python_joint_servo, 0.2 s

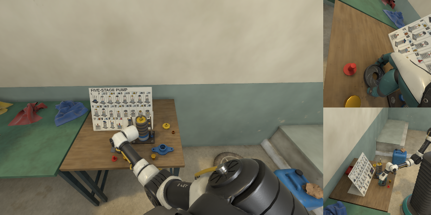R joints 25 -2 66 8 -55 -17, 579 -185 14, 0 0 -100, 97 26 0, 65, tips 15 5 125, 24 86 126, 6 86 125, -10 43 56, -22 42 51. Torso joints 444. Base. Head -42 41. Camera 56 -59 756, 57 -50 -65, -67 -75 0
arm.servo_j([0.435, -0.037, 1.144, 0.142, -0.953, -0.300])
arm.gripper.move(0.065)
arm.move_thumb(0.015, 0.005, 0.125)
arm.move_index(0.024, 0.086, 0.126)
arm.move_middle(0.006, 0.086, 0.125)
arm.move_ring(-0.010, 0.043, 0.056)
arm.move_little(-0.022, 0.042, 0.051)
torso.move(0.444)
base.move(0.000, 0.000, 0.000)
head.move(-0.728, 0.709)

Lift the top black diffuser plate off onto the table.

arm.servo_j([0.436, -0.036, 1.140, 0.143, -0.951, -0.300])
arm.move_thumb(0.015, 0.004, 0.125)
arm.move_index(0.024, 0.087, 0.126)
arm.move_middle(0.006, 0.087, 0.125)
arm.move_ring(-0.011, 0.042, 0.056)
arm.move_little(-0.021, 0.041, 0.052)
